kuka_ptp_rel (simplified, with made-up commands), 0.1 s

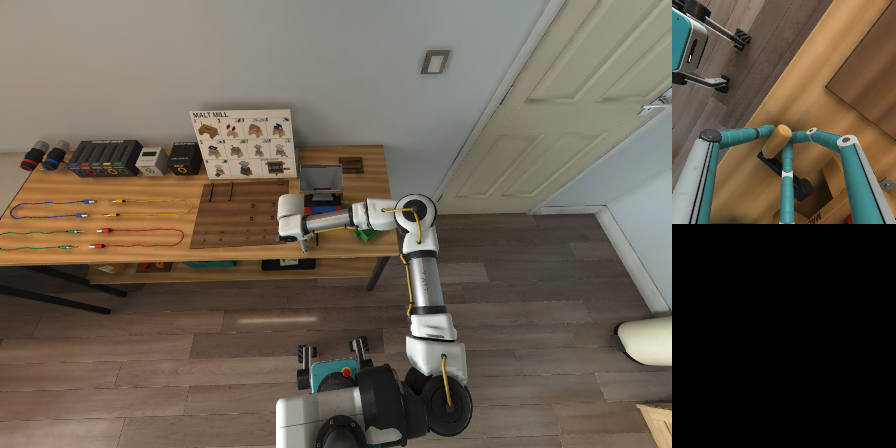R joints 108 12 -110 98 95 -75 84, 588 54 20, 4 -7 -100, 100 1 4, 13, tips 0 -19 199, 4 8 195, -5 9 195. Torso joints 254. Base. Camera 153 -12 979, 47 -6 -88, -13 -99 0

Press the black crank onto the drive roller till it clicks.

PTP_REL {A1 0.67, A2 0.08, A3 0.19, A4 0.13, A5 0.66, A6 -0.25, A7 -0.13}
GRIP(23.7)
SET_middle({middle_x -1.1, middle_y -0.6, middle_z 0.1})
